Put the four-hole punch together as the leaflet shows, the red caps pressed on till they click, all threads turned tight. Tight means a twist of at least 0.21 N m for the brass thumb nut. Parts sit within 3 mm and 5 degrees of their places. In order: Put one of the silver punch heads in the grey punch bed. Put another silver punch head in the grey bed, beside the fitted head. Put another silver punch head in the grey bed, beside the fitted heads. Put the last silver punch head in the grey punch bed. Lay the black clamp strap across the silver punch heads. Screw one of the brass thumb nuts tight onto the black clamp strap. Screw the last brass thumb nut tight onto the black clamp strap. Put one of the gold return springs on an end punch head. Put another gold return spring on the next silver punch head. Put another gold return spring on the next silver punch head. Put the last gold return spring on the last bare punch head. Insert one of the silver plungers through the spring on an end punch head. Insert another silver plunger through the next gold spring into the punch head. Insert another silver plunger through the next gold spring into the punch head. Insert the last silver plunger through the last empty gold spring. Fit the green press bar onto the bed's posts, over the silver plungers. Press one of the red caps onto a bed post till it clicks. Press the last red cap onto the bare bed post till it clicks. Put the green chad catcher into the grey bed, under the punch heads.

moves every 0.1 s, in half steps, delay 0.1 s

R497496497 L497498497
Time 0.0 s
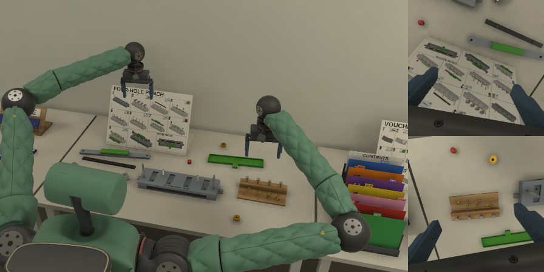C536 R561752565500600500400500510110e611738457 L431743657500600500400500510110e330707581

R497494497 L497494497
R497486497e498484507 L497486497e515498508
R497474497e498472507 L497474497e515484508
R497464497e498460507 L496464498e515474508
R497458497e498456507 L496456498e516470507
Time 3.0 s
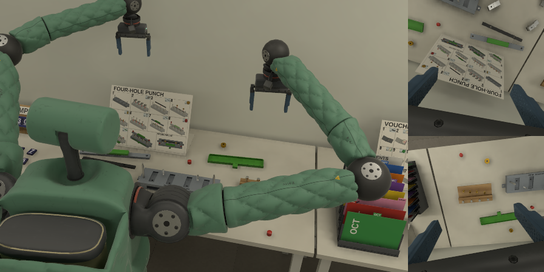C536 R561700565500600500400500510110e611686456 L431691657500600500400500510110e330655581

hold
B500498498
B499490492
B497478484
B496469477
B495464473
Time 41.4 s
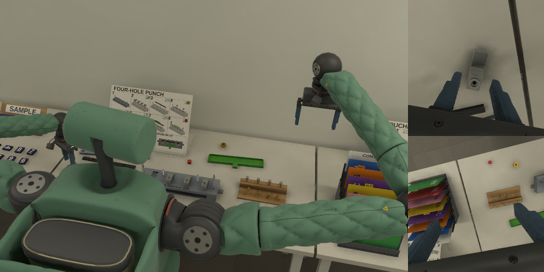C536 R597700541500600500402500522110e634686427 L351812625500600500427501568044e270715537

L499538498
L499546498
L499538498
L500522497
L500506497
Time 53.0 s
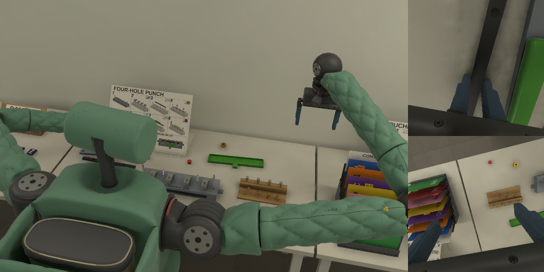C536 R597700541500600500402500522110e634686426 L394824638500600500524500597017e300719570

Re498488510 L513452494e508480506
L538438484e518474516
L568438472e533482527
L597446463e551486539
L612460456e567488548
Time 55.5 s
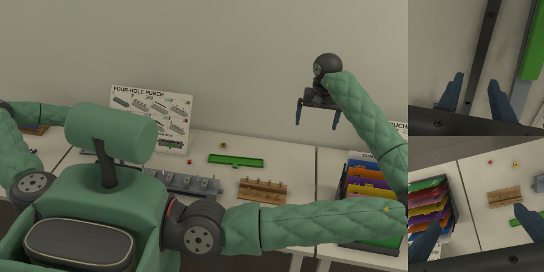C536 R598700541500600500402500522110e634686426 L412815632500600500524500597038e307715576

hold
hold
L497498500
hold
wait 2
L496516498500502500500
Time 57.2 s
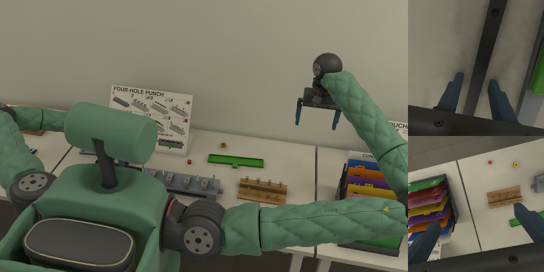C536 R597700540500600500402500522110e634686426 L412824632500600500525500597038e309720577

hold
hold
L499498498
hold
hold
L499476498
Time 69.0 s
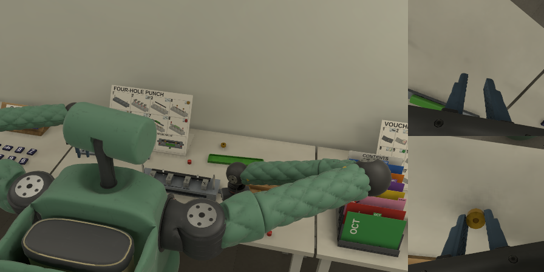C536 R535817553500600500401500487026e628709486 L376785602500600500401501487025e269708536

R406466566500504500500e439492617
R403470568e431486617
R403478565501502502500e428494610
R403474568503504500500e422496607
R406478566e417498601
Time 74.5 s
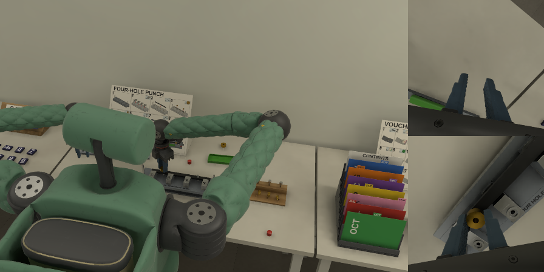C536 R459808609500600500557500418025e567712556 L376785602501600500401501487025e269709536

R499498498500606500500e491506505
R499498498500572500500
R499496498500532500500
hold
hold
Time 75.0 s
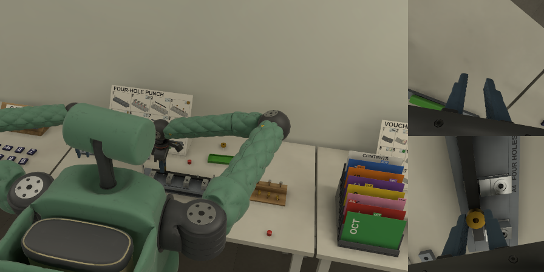C536 R459808609500600500487500401025e567712556 L376785602501600500401501487025e269709536

R502496499500500500500
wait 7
R502496499500500500500
R502498499500500500510
R502498499500500500508
hold
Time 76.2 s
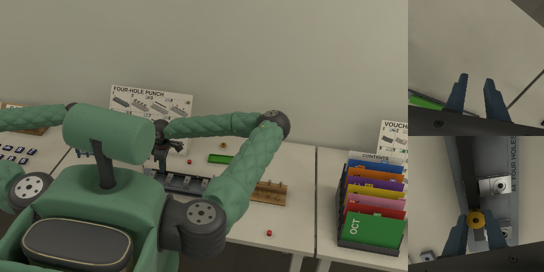C536 R459808609500600500486500401033e567712556 L376785602501600500401501487025e269709536

R502496496
R502496496500480500500
R500496497500444500500
R500498497500416500500
R500498497500402500500e491508505
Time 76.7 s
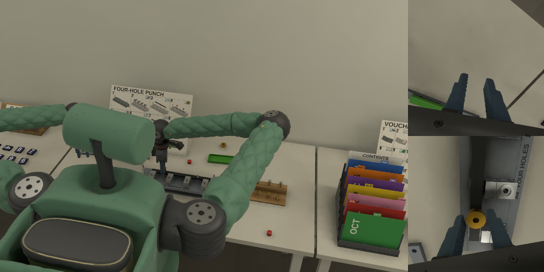C536 R459808609500600500514500401033e567712556 L376785602501600500401501487025e269709536

R503496497500396500500
R502496499500392500500e491506505
R500498497500392500500
R500498497500394500500e491506505
R503496497500394500500
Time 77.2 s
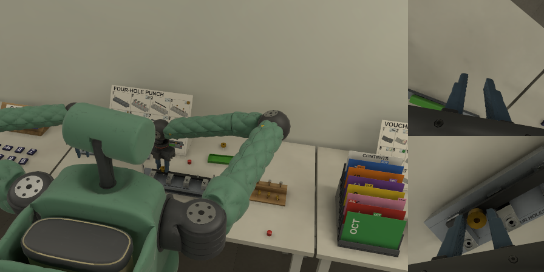C536 R459808609500600500590500457033e567712556 L376785602501600500401501487025e269709536

R502496499498394501500
R500498497498394501500e491508505
R500498497501392502500
R502496499501394502500
R503496497500392500500e491504505
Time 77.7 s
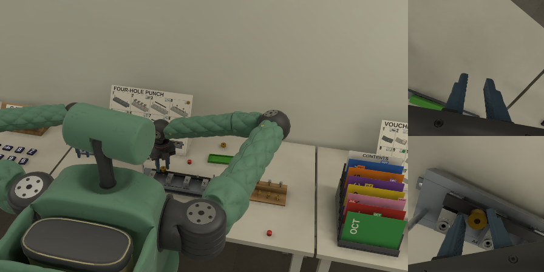C536 R459808609500600500585500552033e567712556 L376785602501600500401501487025e269709536

R503496497500392500500
R500496497500392500500
R500500497500394500500
R502498499500394500500e491506505
R502496499500392500500
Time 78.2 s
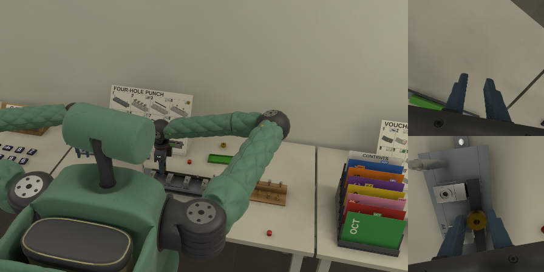C536 R459809609500600500501500600033e567712556 L376785602501600500401501487025e269709536

R502496499500394500500
R502498496500392500500e493504504
R502498496500392500500
R500496497500392500500
R502496499498392501500e491504505
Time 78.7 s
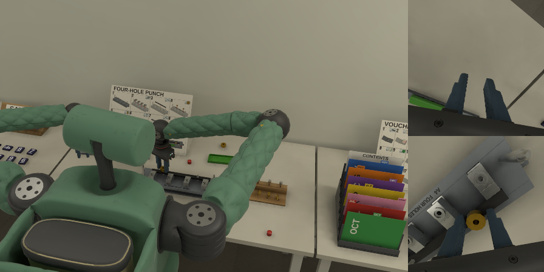C536 R459808609501600500416500554033e567711556 L376785602501600500401501487025e269710536

R502498499498392501500
R502498499500392500500
R502498496500394500500
R500496497500396500500e491504505
R502498499500428500500
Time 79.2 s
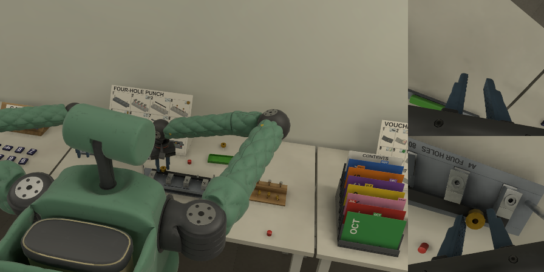C536 R459808609500600500409500458033e567711556 L376785602501600500401501487025e269709536

R502498499500472500467
hold
hold
hold
R500496497500504500500
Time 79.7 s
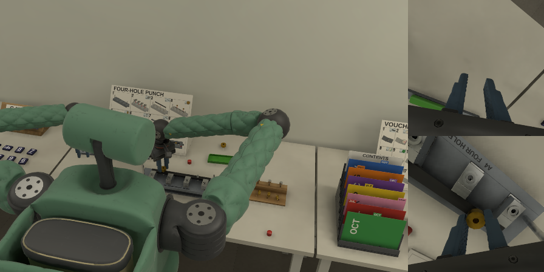C536 R460808609500600500421500439025e567711556 L376785602501600500401501487025e269709536

R500496497500536500500
R500496497501578502500
R500496497501602502500
R500496497500610500500e491504505
R499496496500606500500
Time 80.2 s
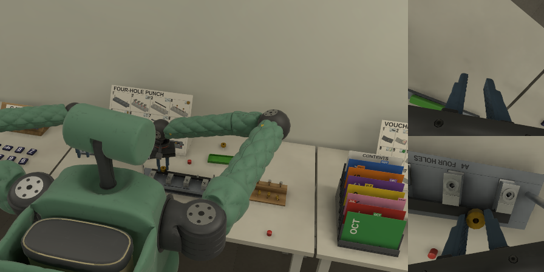C536 R460808609500600500400500493025e567712556 L376785602501600500401501487025e269709536

R499496496500608500500
R499496496500606500500
R499496496500606500500
R499496496500608500500e491504505
R499496496500608500500
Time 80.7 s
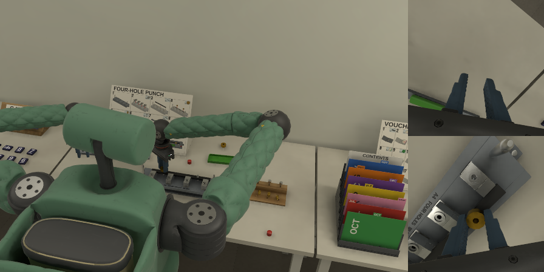C536 R460809609500600500440500580025e567712556 L376785602501600500401501487025e269709536

R497496497500610500500
R497496497500608500500
R497496497500608500500
R497496497500610500500e491504505
R497496497500608500500
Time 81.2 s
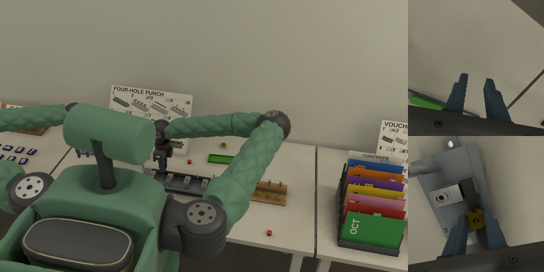C536 R460809609500600500536500593025e567712556 L376785602501600500401501487025e269709536

R497496497500608500500
R499496498500610500500
R499496498500608500500e491506505
R499496498500610500500
R499496498500610500500
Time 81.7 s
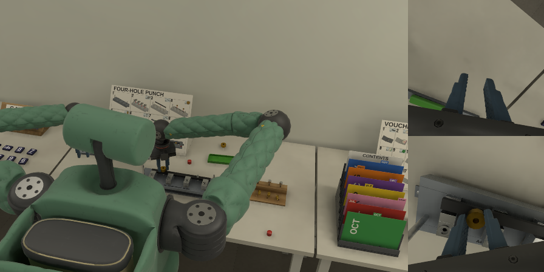C536 R460809609500600500598500519025e567712556 L376785602501600500401501487025e269709536

R499496498500606500500
R499496498500608500500
R499496498500610500500e491504505
R499496498500608500500
R499496498500608500500
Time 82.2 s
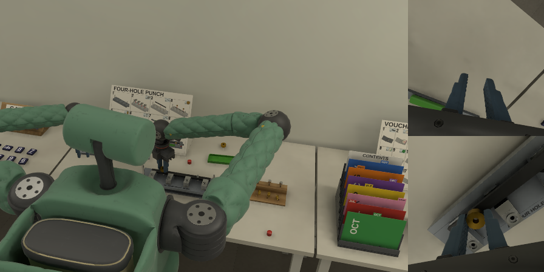C536 R459809609500600500569500427025e567712556 L376785602501600500401501487025e269710536

R502496499500608500500
R502496499500606500500
R500496497500584500500e491508505
R500496497500540500500
hold
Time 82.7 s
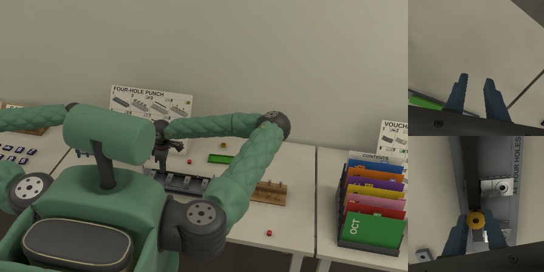C536 R459809609500600500489500401025e568713556 L376785602501600500401501487025e269710536

hold
hold
R500496497500500500510
R500496497500500500508
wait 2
R502498499500474500500
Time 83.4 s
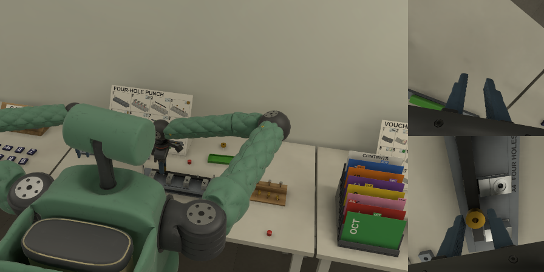C536 R459809609500600500487500401033e567713556 L376785602501600500401501487025e269709536

R502498499500432500500
R503496497500404500500e491504505
R503496497500394500500
R500496497500390500500
R500498497500394500500e491506505
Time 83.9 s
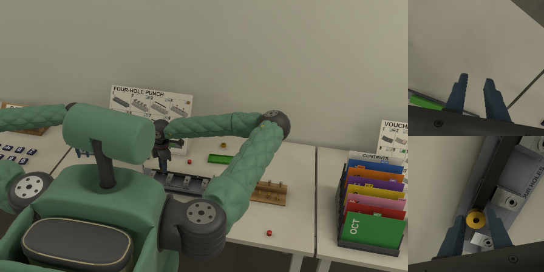C536 R459808609500600500548500412033e567712556 L376785602501600500401501487025e269709536

R502496499501394502500
R502496499501392502500
R502498496500394500500
R502498496500392500500e491506505
R502498499500394500500
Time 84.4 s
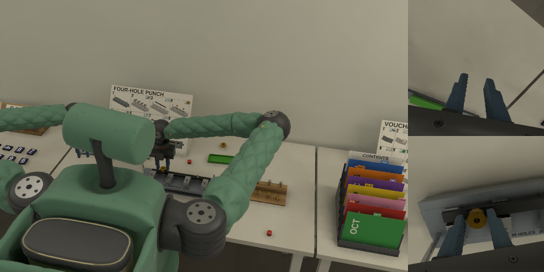C536 R459809609500600500600500494033e567713556 L376785602501600500401501487025e269709536

R502496499500392500500
R500496497500392500500e491506505
R500496497500390500500
R502498499500394500500e491506505
R502498499500394500500
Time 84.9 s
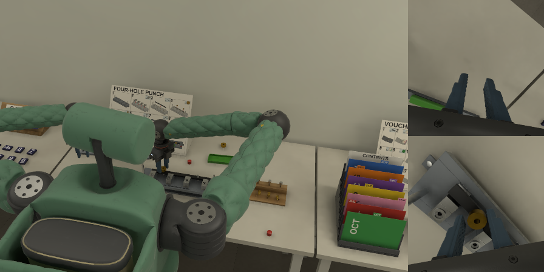C536 R459808609500600500558500581033e567712556 L376785602501600500401501487025e269709536

R502496499500394500500
R502498496498394501500e493502504
R502498496498392501500
R502496499500390500500
R502496499500394500500
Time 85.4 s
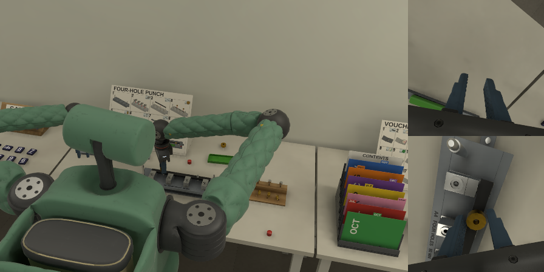C536 R459809609500600499462501593033e567711556 L376785602500600500401501487025e269710536

R503498497500394500500e491506505
R500498497500394500500
R500496497500392500500
R500498497500394500500e491508505
R502498499500394500500
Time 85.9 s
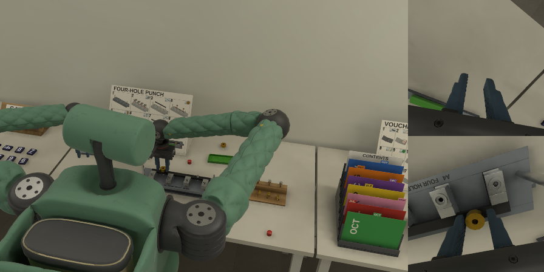C536 R459809609501600500402501518033e567711556 L376785602501600500401501487025e269710536

R502498499500392500500
R503498497500404500500e491504505
R503496497500444500500
R500496497500484500467
hold
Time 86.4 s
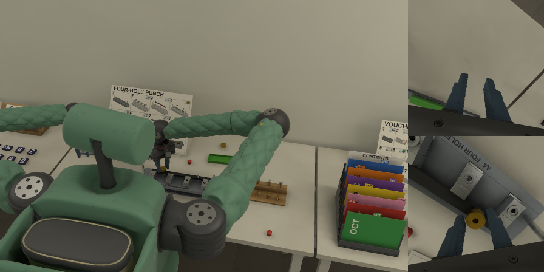C536 R460809609500600500421501439033e567710556 L376785602501600500401501487025e269709536

hold
hold
hold
hold
R500496497500514500500
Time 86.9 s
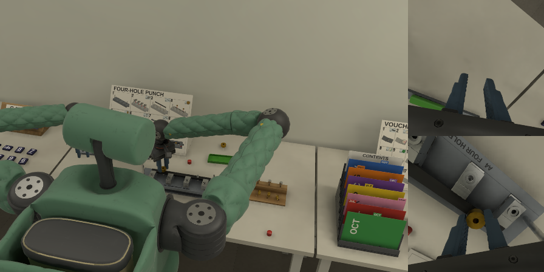C536 R460809609501600500421501439025e567710557 L376785602501600500401501487025e269709536

R500496497500554500500
R500496497500590500500
R500496497501606502500
R499496496501608502500e491508505
R499496496500608500500
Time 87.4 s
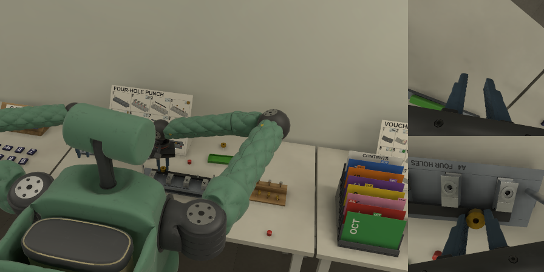C536 R460809609501600500400501500025e567711556 L376785602501600500401501487025e269709536

R499496496500610500500
R499496496501610502500
R499496496500608500500e491510505
R499496496500608500500
R497496497501610502500e491506505
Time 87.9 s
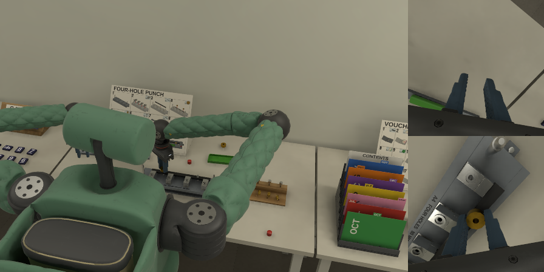C536 R460809609500600499447501585025e567712556 L376785602501600500401501487025e269709536

R497496497500608500500
R497496497500608500500
R497496497501606502500
R497496497501608502500e491510505
R499496498500608500500
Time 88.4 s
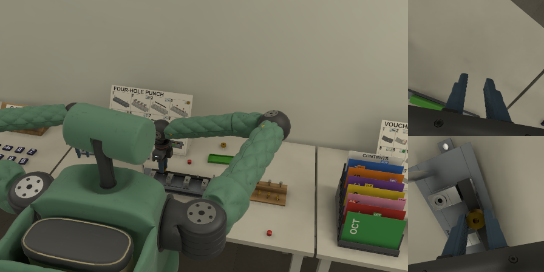C536 R460809609500600499543501590025e567712556 L376785602501600500401501487025e269709536

R499496498500610500500
R499496498502606499500e491508505
R499496498502606499500
R499496498502610499500e491506505
R499496498502610499500
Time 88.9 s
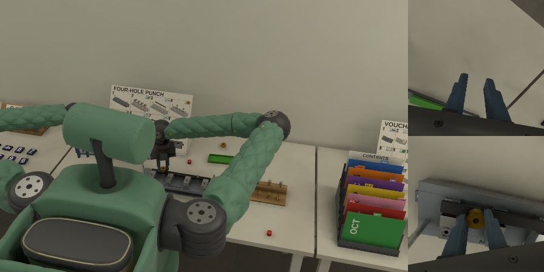C536 R460809609500600499599500513025e567713556 L376785602501600500401501487025e269709536

R499496498502610499500e491506505
R499496498502608499500
R499496498502610499500e491508505
R499496498500608500500e491506505
R499496498500608500500
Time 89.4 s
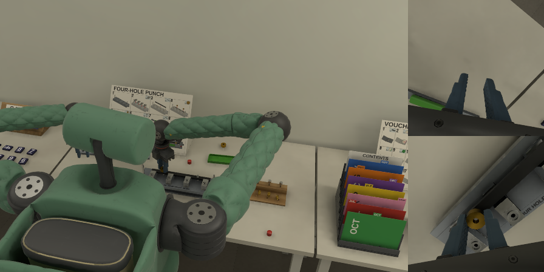C536 R460809609500600500563500422025e568713556 L376785602501600500401501487025e269709536

R500496497500608500500
R500496497500604500500e491510505
R500496497500568500500
R500496497500526500500
hold
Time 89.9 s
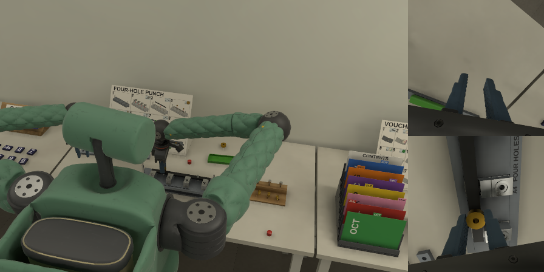C536 R460809609500600500488500401025e568713556 L376785602501600500401501487025e269709536

hold
R500496497500500500510
R500496497500500500509
hold
hold
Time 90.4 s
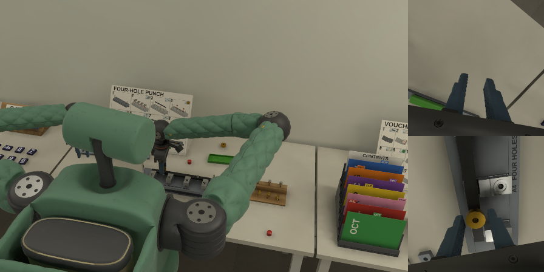C536 R459809609500600500487500401035e568713556 L376785602501600500401501487025e269709536

R502498499500496500500
R502498499500460500500
R502498499500418500500
R502496496500398500500e491502505 Le505500509
R502496496500392500500
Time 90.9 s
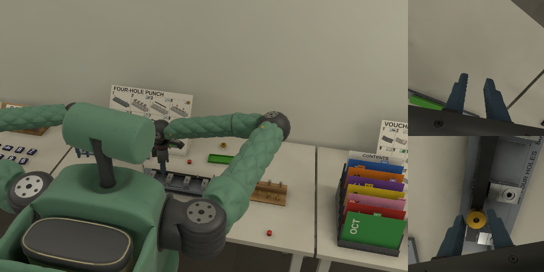C536 R459809609500600500528500404034e567714556 L376785602501600500401501487025e269709536

R500496497501394502500
R502498499501394502500
R502498499500392500500e490502506 Le505500509
R502496499500392500500
R500496497500392500500
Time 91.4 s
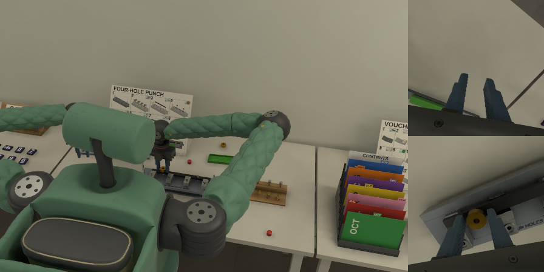C536 R459809609500600500596500471034e567713556 L376785602501600500401501487025e269709536

R502498496500392500500
R502496499501394502500e491504505 Le505500509
R502496499501394502500
R500496497500390500500
R500498497500390500500
